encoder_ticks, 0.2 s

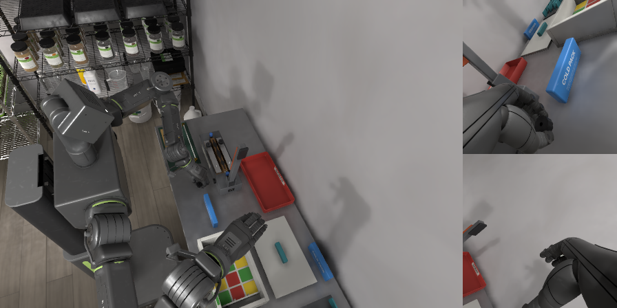R joints 148 96 -93 113 112 -75 0, 380 -371 1343, 44 24 -87, 76 41 50, 81, tips 13 -10 103, 18 89 104, 3 90 105, -11 90 102, -24 88 86. L joints 85 38 -116 130 29 -57 77, 390 35 901, 0 0 -100, -79 61 0, 17, tips 13 -25 104, 19 -54 105, 6 -54 105, -9 -35 47, -18 -35 43. Torso joints 757. Base. Camera 232 -575 1978, 26 54 -80, 93 -35 7
3731,3143,994,3337,3326,1197,2049,81,13,-10,103,18,89,104,3,90,105,-11,90,102,-24,88,86,3018,2480,732,3532,2382,1399,2926,17,13,-25,104,19,-54,105,6,-54,105,-9,-35,47,-18,-35,43,757,0,0,2048

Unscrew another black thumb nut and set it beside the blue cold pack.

3731,3144,994,3337,3326,1197,2049,81,13,-10,103,18,89,104,3,90,105,-11,90,102,-24,88,86,2965,2472,709,3487,2317,1442,2913,2,15,-45,96,18,-44,101,5,-43,100,-9,-35,47,-18,-35,43,757,0,0,2048
